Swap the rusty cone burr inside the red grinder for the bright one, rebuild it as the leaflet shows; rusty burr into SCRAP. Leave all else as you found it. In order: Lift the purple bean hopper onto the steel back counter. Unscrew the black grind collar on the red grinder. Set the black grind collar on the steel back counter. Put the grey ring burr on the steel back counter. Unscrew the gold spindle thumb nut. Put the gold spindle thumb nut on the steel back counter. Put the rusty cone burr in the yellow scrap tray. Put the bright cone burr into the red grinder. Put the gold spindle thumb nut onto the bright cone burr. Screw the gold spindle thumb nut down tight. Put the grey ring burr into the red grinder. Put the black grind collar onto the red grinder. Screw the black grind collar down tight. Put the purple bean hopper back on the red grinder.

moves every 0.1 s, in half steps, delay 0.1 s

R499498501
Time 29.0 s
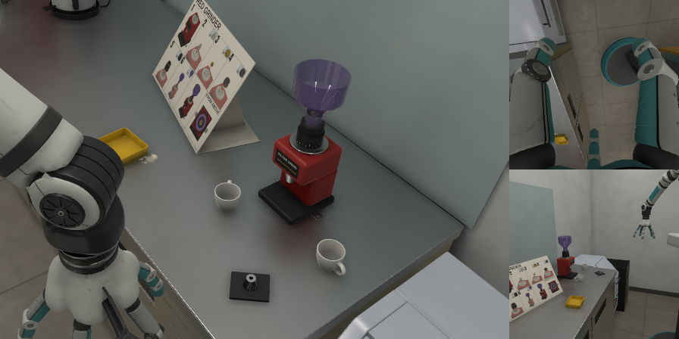C541 R467652344500600500407500537158t500410647i585472647m553573647r447573647l415472647e389526354

B502499497
B509497490
R500500500 B518495482
B526492473
B533489464
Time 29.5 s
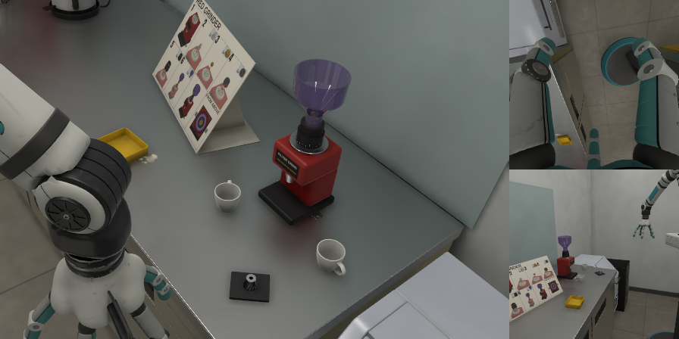C541 R470652343500600500409500541158t500410647i585472647m553573647r447573647l415472647e392526356

B539487457
R502500501 B544485451
B548484446
B551483444
B552482443
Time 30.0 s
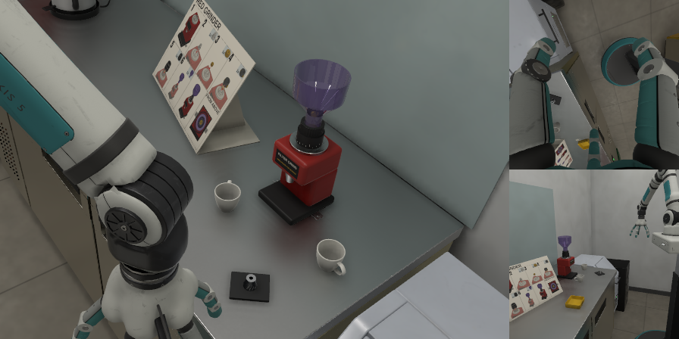C541 R486652340500600500418500557158t500410647i585472647m553573647r447573647l415472647e409526366

B552482443
B550483445
B547484448
B542486453
B536488460
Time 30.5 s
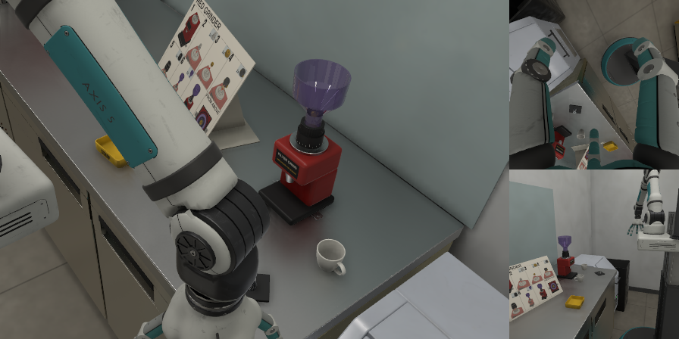C541 R501652334500600500430500572158t500410647i585472647m553573647r447573647l415472647e433526375

B530490467
B522493475
B514496485
hold
hold
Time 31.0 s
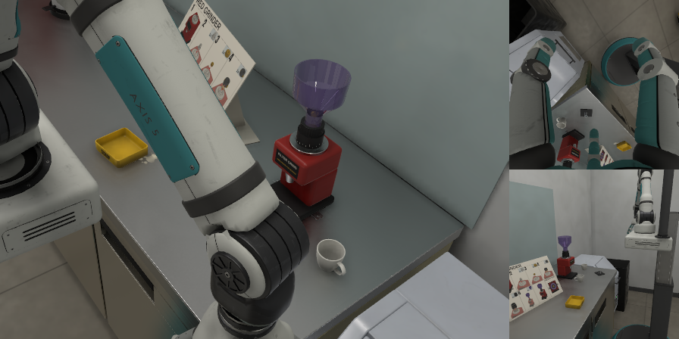C541 R509652328500600500439500579158t500410647i585472647m553573647r447573647l415472647e446526377

hold
hold
hold
hold
Ri505499498l495499498
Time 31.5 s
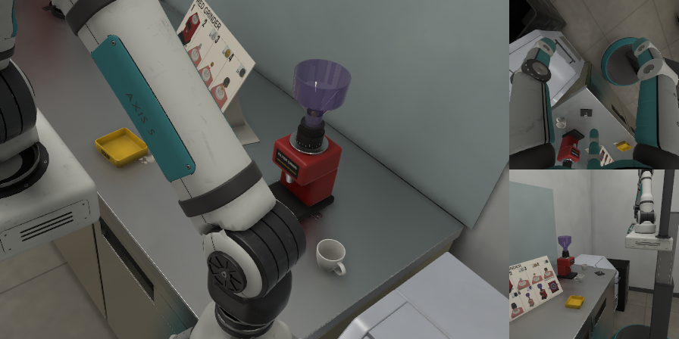C541 R509652328500600500439500579158t500410647i585472647m553573647r447573647l415472647e446526377

Ri513496493l487496493
Ri519494489l481494489
Ri518494488l482494488
Ri513496491l487496491
Ri509497493l491497493
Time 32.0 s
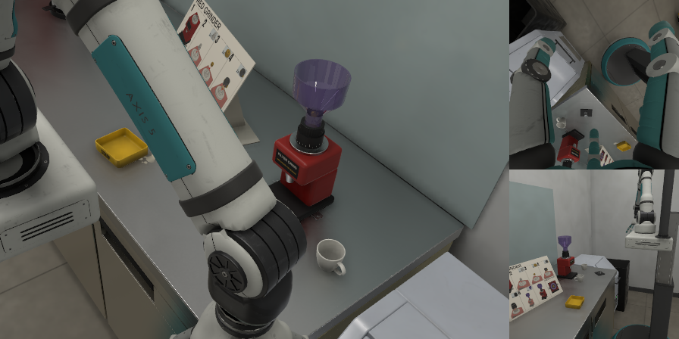C541 R509652328500600500439500579158t500410647i604466636m553573647r447573647l396466636e446526377

Ri506498495l494498495
Ri504498496l496498496
R499498506500502500500t500502500m499499500r501499500
R505496526500508500500t500505500m497496500r503496500
R511494552500514500500t500505500
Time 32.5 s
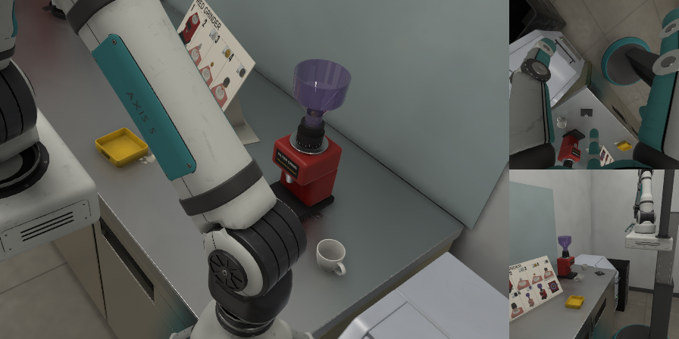C541 R509652329500600500440500580158t500411647i612463629m552572647r448572647l388463629e446526377

R518492578500522500500t500504500m498496500r502496500
R524490597500530500500t500503500m498497500r502497500
R524492606500532500500t500503500m497497500r502497500
R524490606500530500500t500503500m498497500r502497500
R524490604502530498500t500499500m500501500r500501500
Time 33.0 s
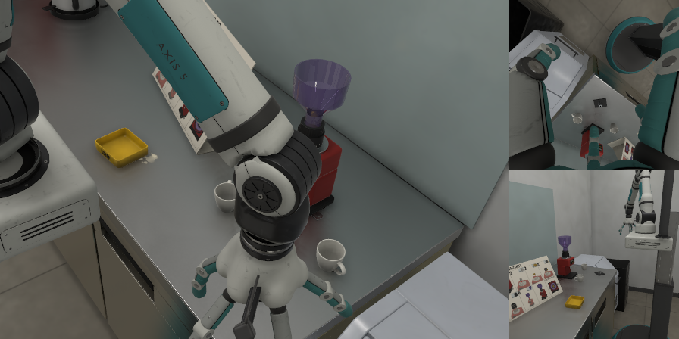C541 R515650353500600499462501593147t500418647i612463629m548566647r452566647l388463629e444523386

R522492603502532498500t500507501i499501502m496495501r504495501l501501502
R525490602502532500500t500499500i501500500m500500499r500500499l499500500
R524490604502532500500t500502500m499498500r501499500
R524490604502532500500t500510501i497501502m495493501r505493501l503501502
R524490604502530500500t500500499i499500500m501501500r499501500l501500500
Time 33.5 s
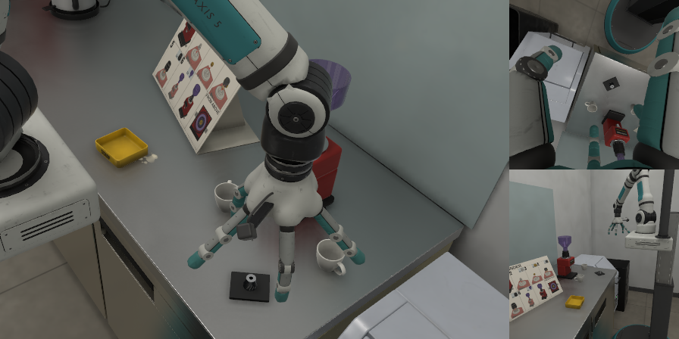C541 R522648382500600499492501600142t500421647i613463629m546564647r454564647l387463629e442522393

R525492602502530498500i501500499l499500499
R525492602502532498500i502499498l498499498
R527490602502532500500
R524490604502532500500i504499496l496499496
R524490604502532498500
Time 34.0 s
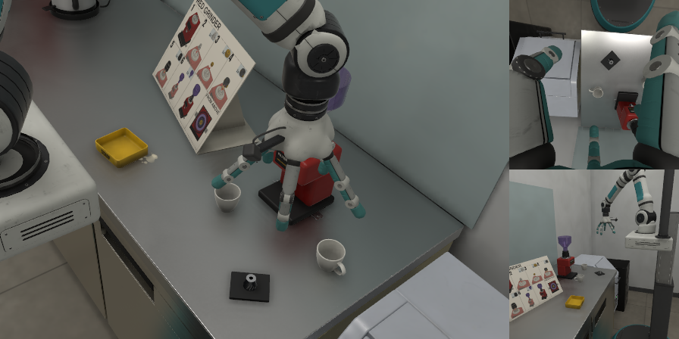C541 R528646408500600499519501598143t500420646i609464632m547564647r453564647l391464632e446523400

R525490602502530498500
R525492602502530500500i503499498l497499498
R525492602502532500500
R525492602502532500500i503499497l497499497
R523490601502530498500
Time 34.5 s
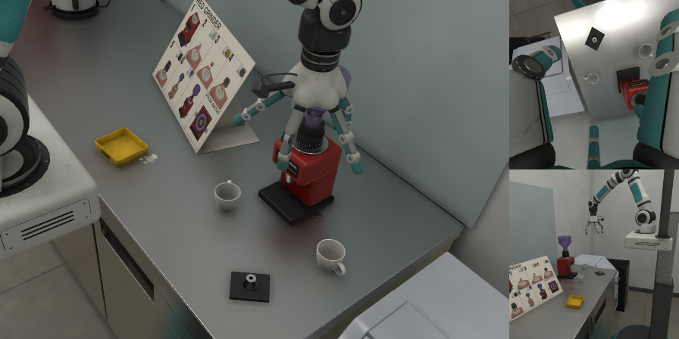C541 R535644437500600499548501588144t500420646i611464631m547564647r453565647l389464631e454527409

R523490599502530498500
R523490599502532500500
R523492601502532500500
R525492602502532498500
R525492600502530498500
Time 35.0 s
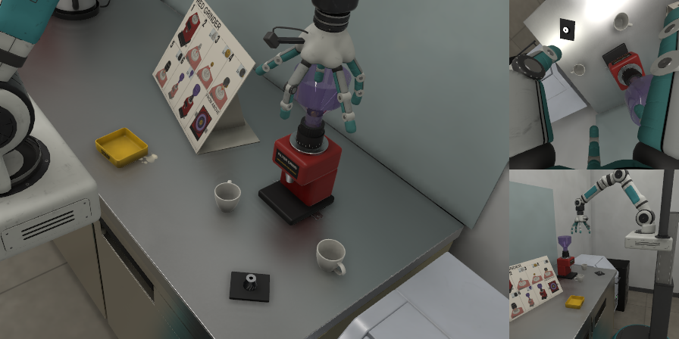C541 R543641469500600500575501567144t500420646i613463629m547564647r453565647l387463629e463534421

R523492599502530500500
R523492599502530500500
R522494595500530498500
R518496576500524498500
R513498554502516498500
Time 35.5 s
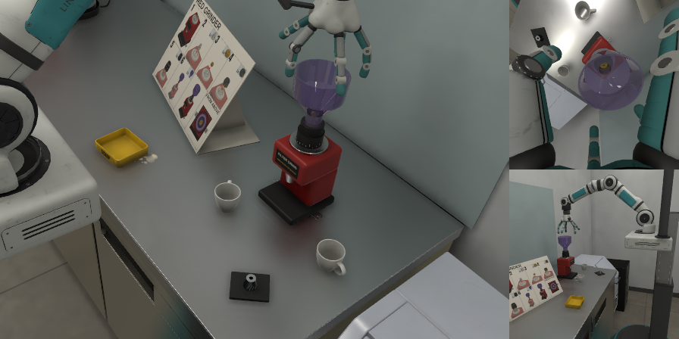C541 R549640497500600499591500542144t500420646i613463629m547564647r453565647l387463629e471547436

R507498524502508498500
hold
R499496496502500500500
hold
R498502498
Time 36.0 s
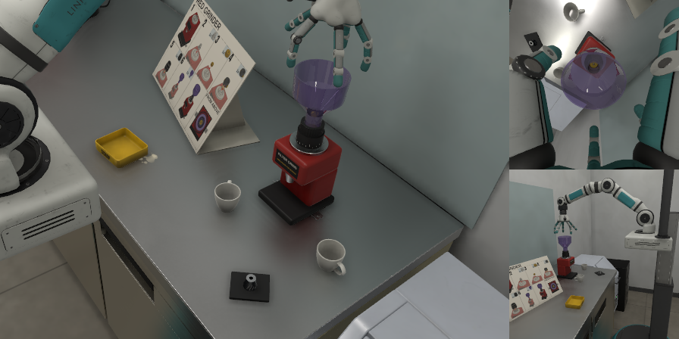C541 R551640503500600500593500537144t500420646i613463629m547564647r453565647l387463629e474552440

R497516495
R497530495
R497538495
R499540496t500502501m500499500
R499534496t500506501m498497500r502497500
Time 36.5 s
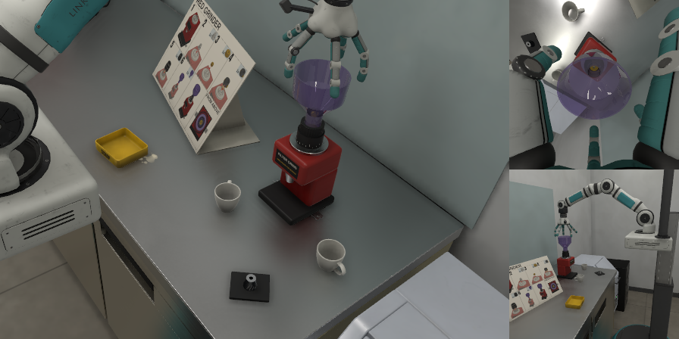C541 R550647502500600500593500537144t500420646i613463629m547564647r453565647l387463629e474553441

R499526496t500505500
R498516498m498497500r502497500
R498508498t500501500m498497500r502497500
R499502496t500501500m498497500r502497500
Rt500502500m497497500r502497500
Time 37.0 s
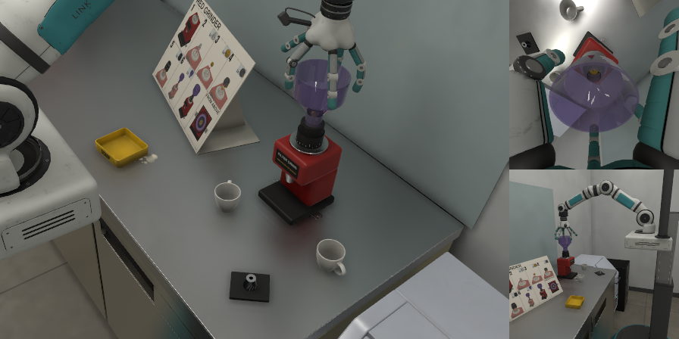C541 R550653502500600500593500537134t500425647i613463629m544560647r456561647l387463629e476555442

Rt500503500m497497500r502497500
Rt500503500m497497500r502497500
Rt500503500m498497500r503497500
Rt500503500m498496500r503497500
Rt500503500m498496500r503497500
Rt500503500m498496500r502496500
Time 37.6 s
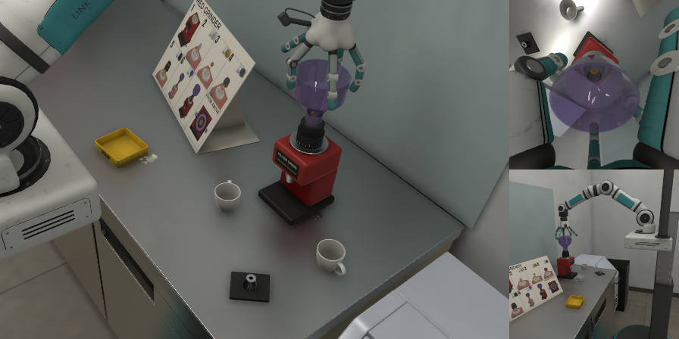C541 R550653502500600500593500537122t500430647i613463629m540555647r460556647l387463629e476555442

Rt500503500m500501500r502496500
Rt500503500m500501500r502496500
Rt500503500r500501500
R498498498t500503500
R498496498t500501500
R498486498t500512500i497501502m493490500r508489500l503501502
R498474498t500526497i494502505m485479499r516477498l506502505
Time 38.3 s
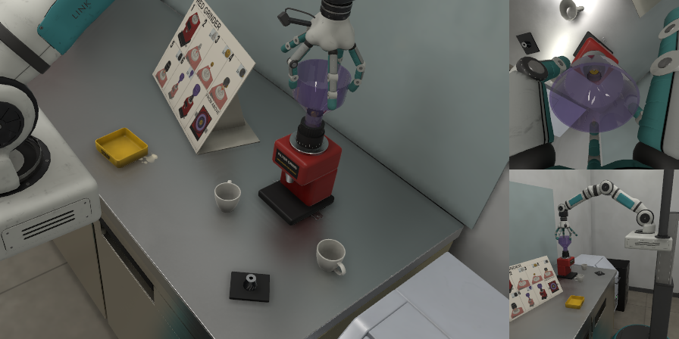C541 R550653502500600500593500537118t500435647i613463629m540555647r461555647l387463629e476555442

R501458496t500538492i494502505m479470495r522469494l506502505
R501446494500502500500i494502505m479472495r521471494l506502505
R511450486500508500500t500538491i494502505m479472494r521471493l506502505
R528462473500518500500i494502505l506502505
R551492454500526500500i494502504l506502504
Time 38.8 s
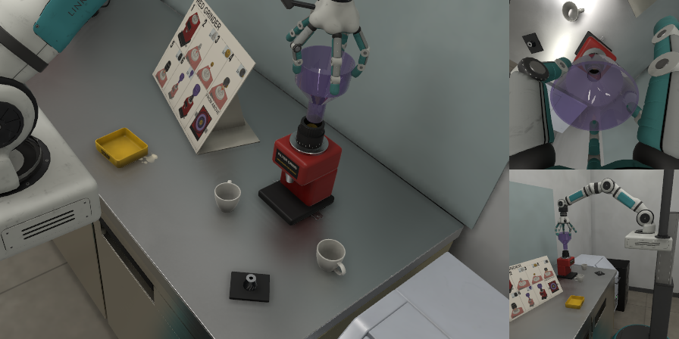C541 R551642501500600500594500535112t500437647i605466635m538553647r463552647l395466635e474552440

R568520441500532500500i494502504l506502504
R571544438500534500500i493502504l507502504
R566560441500536500500i493502504l507502504
R557574447500536500500i493502504m479472494l507502504
R552582452500536498500i493502503l507502503
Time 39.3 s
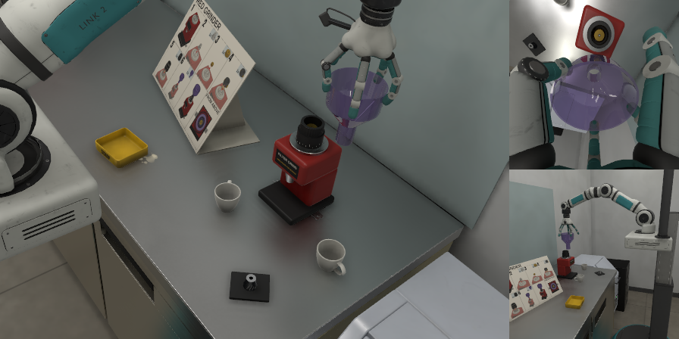C541 R569650487500600500600500505112t500437647i596469642m538553647r462552647l404469642e484560436

R544590458500536498500
R536594465500536498500
R531598472500536498500
R526600477500536498500
R516604481500534500500
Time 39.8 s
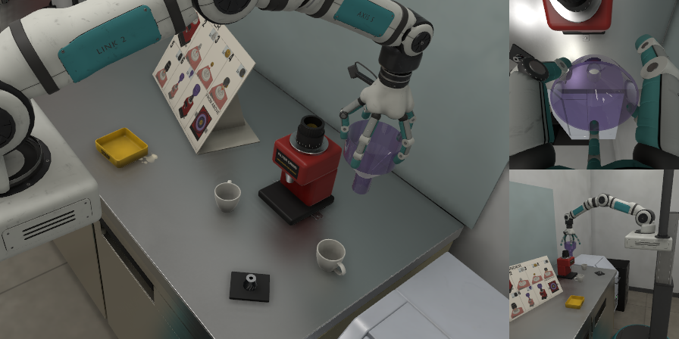C541 R581676477500600500595500470112t500437647i589471645m538553647r462552647l411471645e495577434

R511604486500534500500
R506594491500532498500
R503578495500526498500
R498552498500514498500
R498530500
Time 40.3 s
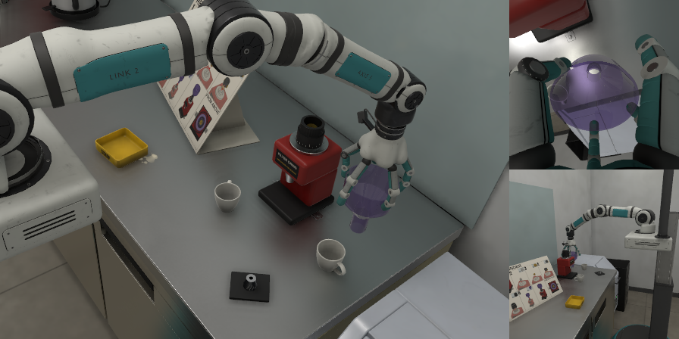C541 R584703474499600500582500442112t500437647i589471645m538553647r462552647l411471645e500597434

R498514500
R497510497
hold
hold
hold
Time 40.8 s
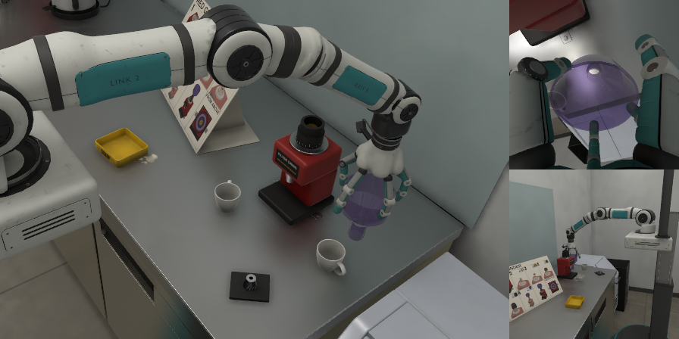C541 R584708474500600500581500441112t500437647i589471645m538553647r462552647l411471645e501601435

Rt500520498m489486499r511485499
Rt500501500m500500501r500500501
Rt500499500m500501500r500501500
hold
Rt500499500m501500500r500500499
Ri502500499m501501500r500501500l498500499
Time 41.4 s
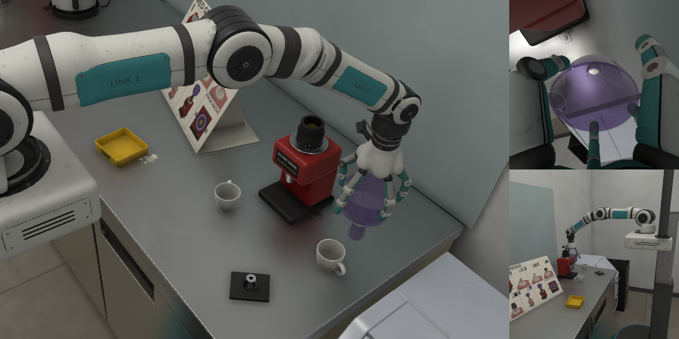C541 R584708474500600500581500441117t500434647i589471645m539555647r461554647l411471645e501601435

Rt500495500i504499498m503504500r497505500l496499498
Rt500490500i514496493m505507500r494509500l486496493
Rt500488500i514495492m506508500r493509500l486495492
Rt500492500i516495489l484495489
Ri511496491r498502500l489496491
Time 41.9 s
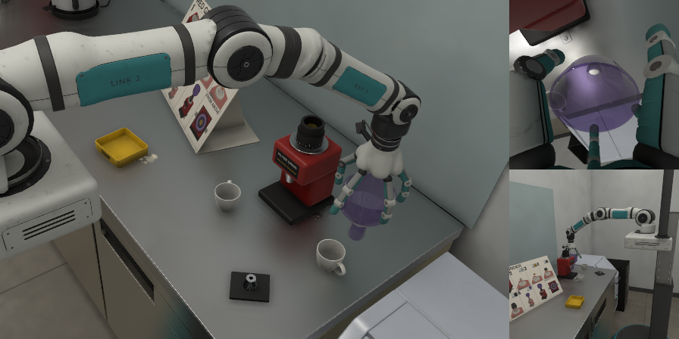C541 R584708474500600500581500441137t500423647i602467638m544562647r455562647l398467638e501601435

Ri509497493l491497493
R498496498
R497494497
hold
hold
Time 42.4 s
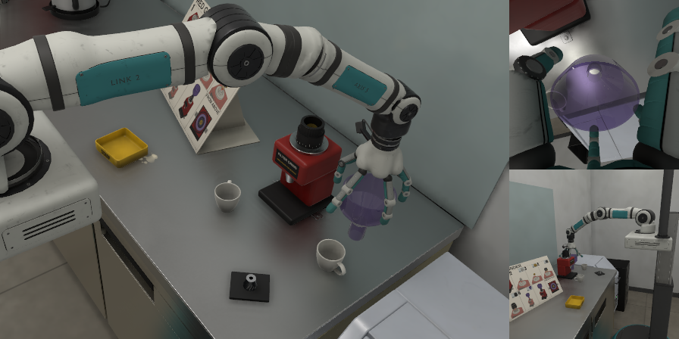C541 R584708474500600500581500441141t500422647i613463629m546563647r454563647l387463629e501601435

hold
R498468498
R497434497500504500500t500502500m500499500r501499500
R494418501500516500500t500506500m498497500r503496500
R487418505500528500500t500509500m496494500r505494500
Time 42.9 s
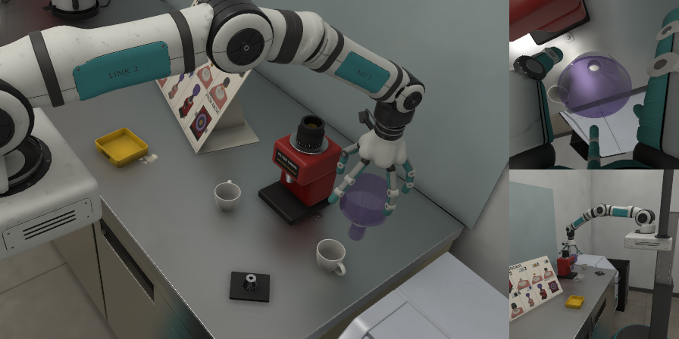C541 R584699474501600500579500439140t500423647i612463630m546563647r454563647l388463630e500594434

R478420516500534500500t500510500m494492500r506492500
R468426524500536502500t500508500m494491500r507491500
R461434530500536502500t500505500m494491500r507490500
R453440537500536500500t500504500m494491500r507490500
R446450541500536500500t500505500m493491500r507491500
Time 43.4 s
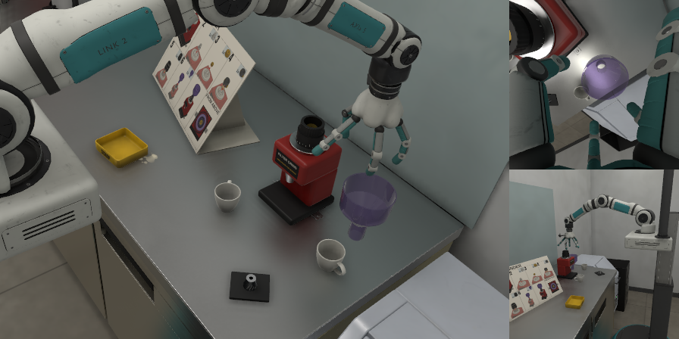C541 R576679480500600500554500416112t500435647i612463630m538552647r463551647l388463630e494577436

R441460544500536502500t500506500m493491500r507491500
R441470546500534502500t500508500m493491500r507491500
R438478548500534500500t500508500m493491500r506491500
R436490549500536500500t500508500m497496500r503496500
R438502548502536500500t500509500m497495500r503496500
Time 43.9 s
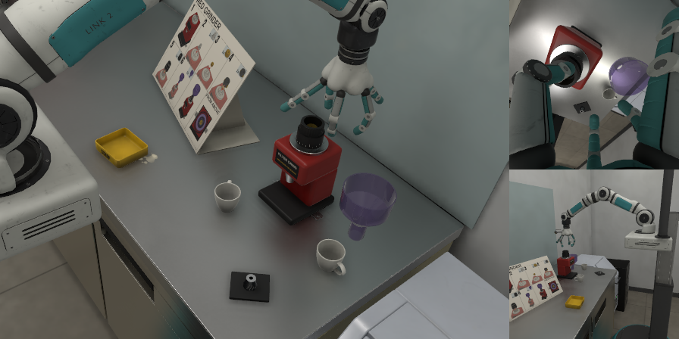C541 R560670494501600499523499403084t500445647i612463630m528539647r473538647l388463630e485565440

R451522538502532500500t500510500
R466538525500526502500t500504499m497495499r503496499
R483544513500516502500t500514496i498501502m491488496r508488496l502501502
R496542501t500502500i500500499m499500500r499500500l500500499
R499524496t500507499i499500500m497497499r502497499l501500500
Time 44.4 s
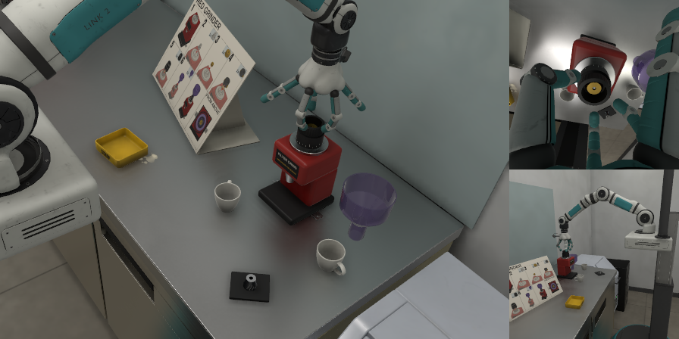C541 R550679502500600499499499400061t500459645i612464630m522530645r478530645l388464630e481565446

R499506496t500496502i502499498m504505502r496506502l498499498
Rt500498501
Ri501500499l499500499
hold
hold
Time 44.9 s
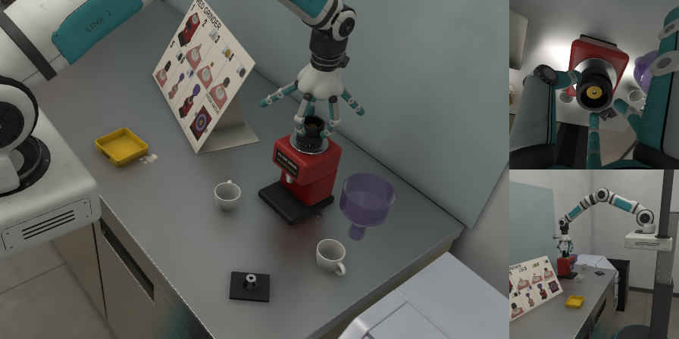C541 R550681502500600500499500400069t500458647i613463629m525534647r475534647l387463629e482567446

hold
R501498496
hold
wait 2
R500502498t500503500m497497500r502497500
R500504500t500505500m496495500r503496500
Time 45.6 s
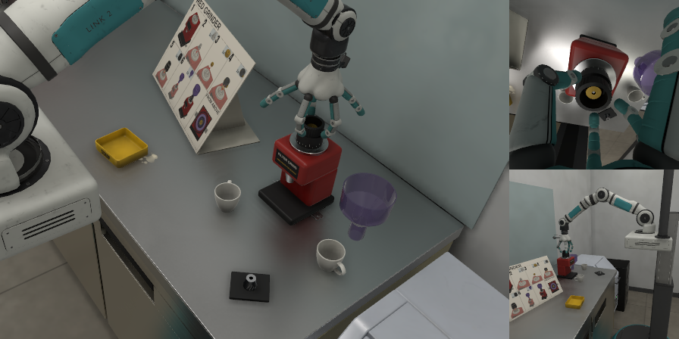C541 R550682502500600500499500400069t500458647i613463629m525534647r475535647l387463629e482567446

R500502500t500505500r503496500
Rt500505500m497495500r503496500
Rt500505500m497495500r503496500
Rt500505500m497495500r503496500
Rt500505500m496495500r503496500
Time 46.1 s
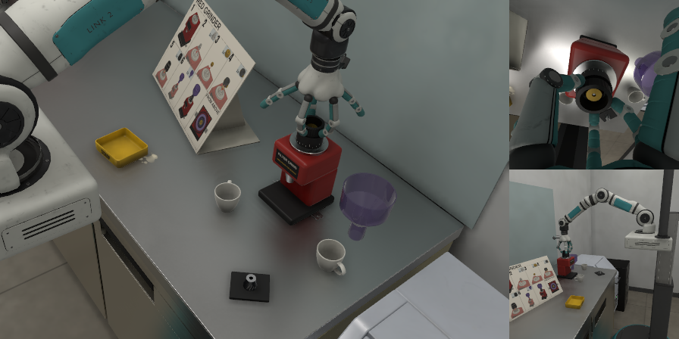C541 R550682502500600500499500400054t500465647i613463629m520527647r479529647l387463629e482568447

Rt500500499m499499499r503496500
Rr503496500
Rt500511496i499500501m493491496r505493497l501500501
Rt500522491i497501503m488483492r510486493l503501503
Rt500530485i495502505m484477487r514480487l505502505
R501498496500492498500i494502505l506502505
R501498496500456498500t500527486i494502505l506502505
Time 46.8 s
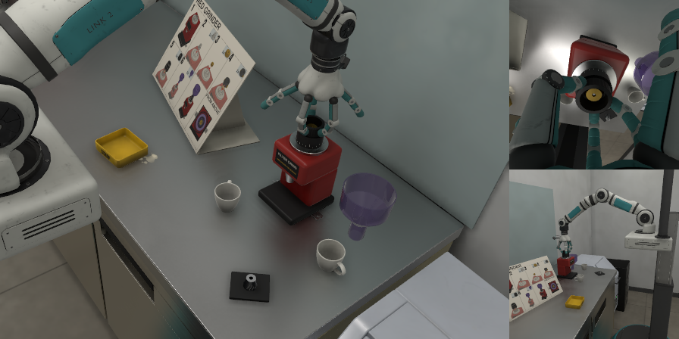C541 R550682502500600499499499400047t500468646i610464631m518526647r482525647l390464631e482568447

R499496496500416500500i494502505r515481488l506502505
R499496496500398502500i494502505m489476488r518483488l506502504
R497496495500394500500i494502504l506502504
R499496496500396500500i494502504l506502504
R498498498500396500500i493502504r514482489l507502504
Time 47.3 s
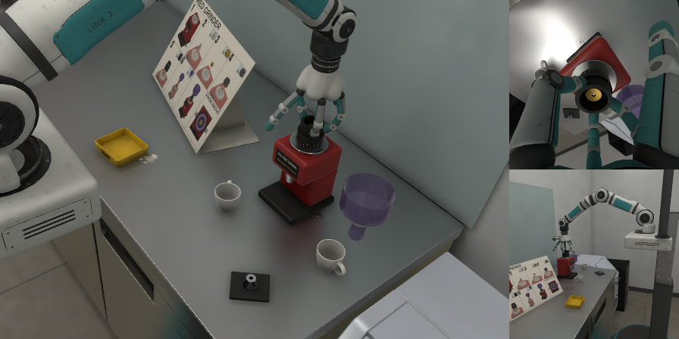C541 R551682502500600500559500419047t500468646i603467638m517525647r481525646l398467638e482567447

R498498498500396500500i493502504m485478487r513481489l507502504
R498496498500396500500i493502504l507502504
R498498498500396500500i494502503l506502503
R499498496500396500500
R499496496500396500500
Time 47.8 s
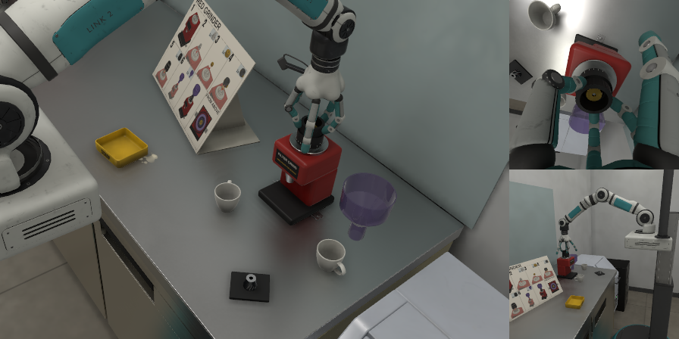C541 R551682502500600500599500516047t500468646i592470644m518525647r482525646l408470644e482567447

R499496496500396500500
R499498496498396500500
R499498496498396500500
R499496496500396500500
R499498496500396500500
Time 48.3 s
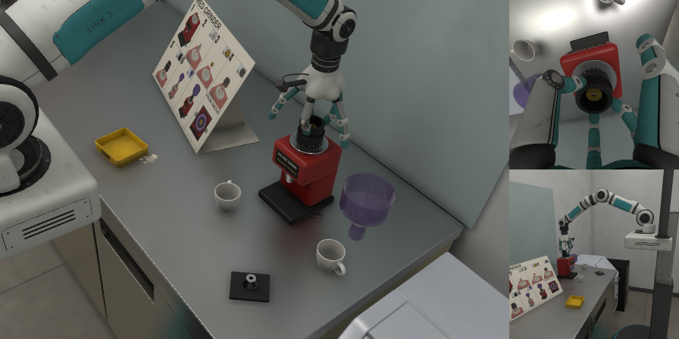C541 R551682502500600500539500592047t500468646i590471645m518526647r482525646l410471645e482568447

R499498494500396500500
R499496494500396500500
R499498496500396498500i499500500m487476486r515481488
R499498496500396498500
R501496494500396500500
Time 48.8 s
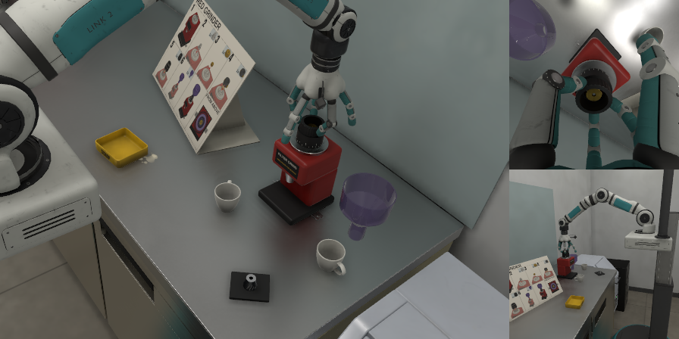C541 R550682502500600500443500582047t500468646i590471645m518526647r481525646l410471645e482567447

R501498494500396500500
R501498496500398500500
R501496496500398500500t500521491m490482491r512485492
R501496496500396498500t500507498m496494498r504495498
R501498496502402498500t500499500m500501500r499500500
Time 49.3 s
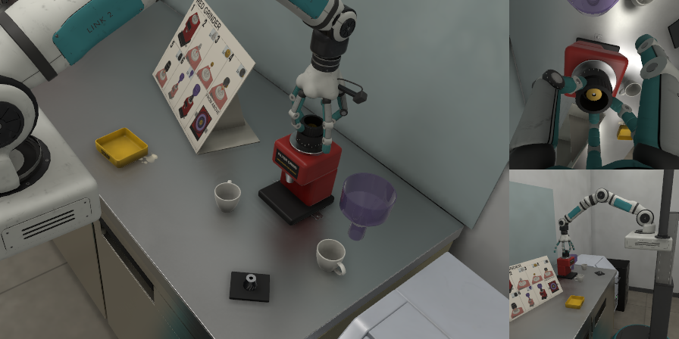C541 R550682502499600499400499497047t500468646i589471645m518526647r482525646l410471645e482568447

R501498496502440500500
R501498496500480500500m501500500r500501500
Rt500500499m501500500
R499498496500508500500t500497500i502500499m503502500r500503500l498500499
R499498496500546500500t500493500i509497496m506506499r497506499l491497496
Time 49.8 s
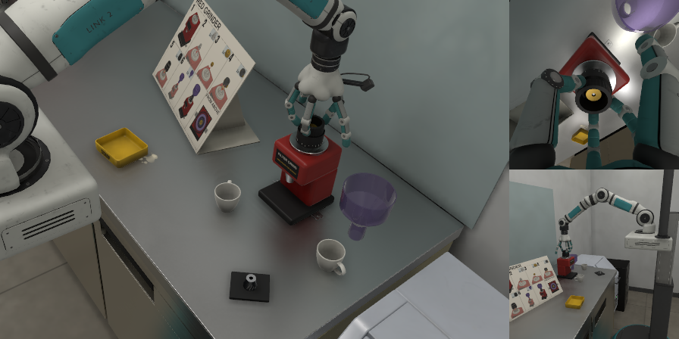C541 R551682502500600500412500452052t500466646i589471645m519528647r479527647l410471645e482568447

R501498496500584500500t500493500i513496493m505505499r497506499l485495491
R500498498500600500500t500496500i516495490r497504500l485495490
R498498498500602500500t500499500i513496491m501501500r499501500l488496491
R498498498500602500500t500501500i511497491l491497492
R498498498500604500500i507498494l493498495
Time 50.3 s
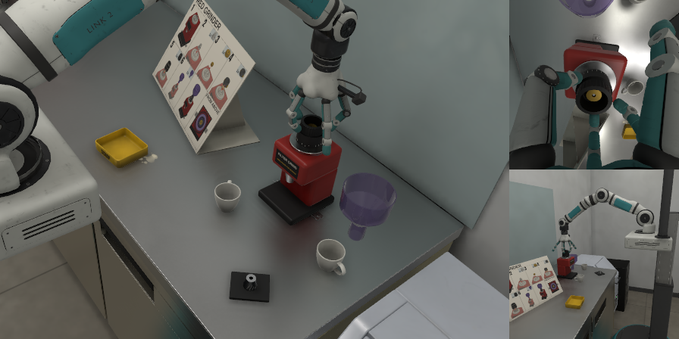C541 R551682502500600500403500523065t500459646i605466636m524533646r477533646l394466635e482568447

R498498498500604500500
R498498498500602500500
R500498498500602500500
R501498496500602500500
R499498496500602500500
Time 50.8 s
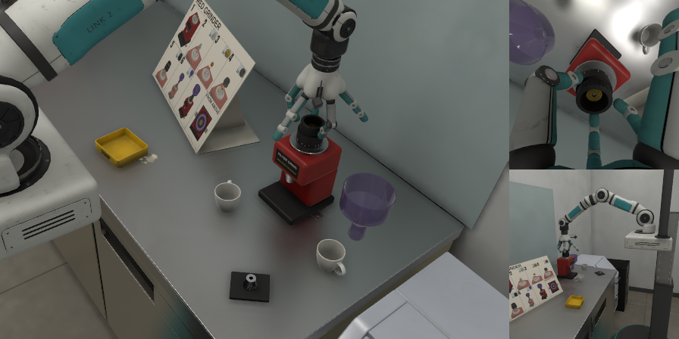C541 R551682502500600500467500594065t500460646i612464630m524533647r476532646l387464629e482568447

R498498498500604500500
R498496498500604500500
R498498498500602500500
R498498498500602500500
R501498496500602500500
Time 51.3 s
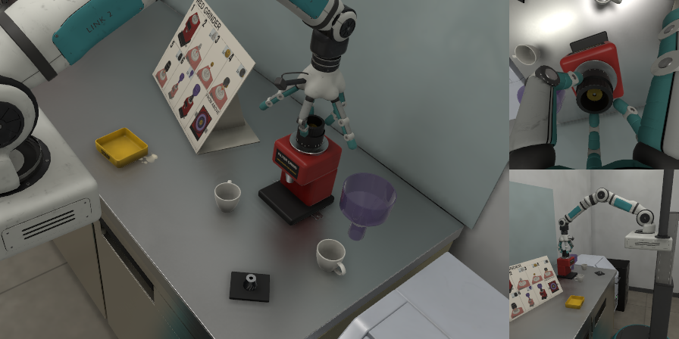C541 R550682502500600500561500579065t500460646i612464630m524533647r476532646l388464630e482567447

R501498496500602500500
R499498496500604500500
R498498498500604498500
R498498498500602498500t500501500m499499500
R498498498502602500500t500504500m497496500r502497500
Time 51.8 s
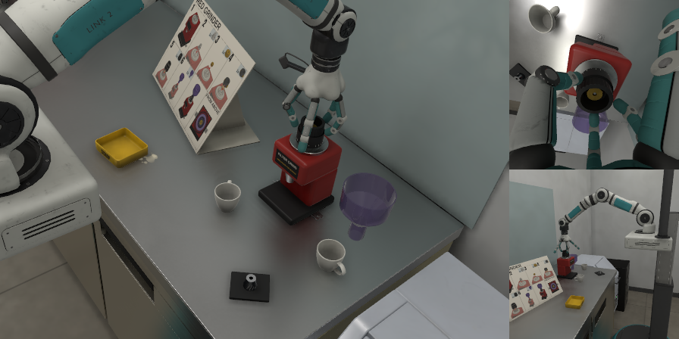C541 R551682502500600500600500491065t500460646i612464630m524533647r476532646l388464630e482567447

R500496498502602500500
R501496496500602500500t500504500m497496500r502497500
R499498496500596500500t500504500m497496500r502497500
R498498498500560500500t500504500m497496500r502497500
R498498498t500504500m497496500r502497500
